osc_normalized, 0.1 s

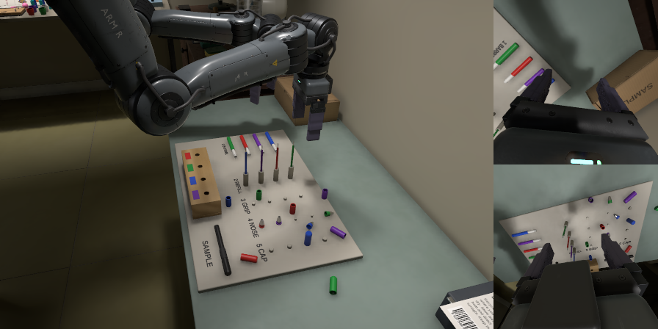R 462 -37 983, 0 0 -100, 0 -100 0, 94. L 441 288 916, -1 22 -97, 72 68 15, 86. Base. Camera 176 -724 1409, 17 78 -60, 98 -20 0

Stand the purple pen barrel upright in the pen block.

[0.000, 0.000, 0.000, 0.000, 0.000, 0.000, -1.00, -0.049, -0.146, -0.068, 0.056, 0.051, -0.154, 0.02, 0.000, 0.000, 0.000]
